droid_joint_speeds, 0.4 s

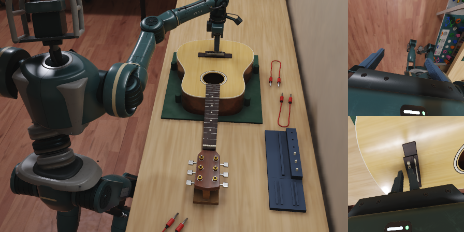R joints 101 -6 91 52 -98 -97 33, 572 -421 129, 0 0 -100, -98 -17 0, 15. L joints -3 133 40 103 -38 105 -142, 308 281 344, 0 0 -100, 0 -100 0, 110. Torso joints 263. Base. Camera -1027 -720 1119, 73 23 -65, 28 -96 -2

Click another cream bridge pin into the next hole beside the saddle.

[-0.04, 0.00, 0.01, 0.01, 0.02, 0.03, 0.00, 0.86, -0.01, 0.01, 0.00, -0.01, 0.00, 0.00, 0.00, 0.00, -0.001, 0.000, 0.000, 0.000]
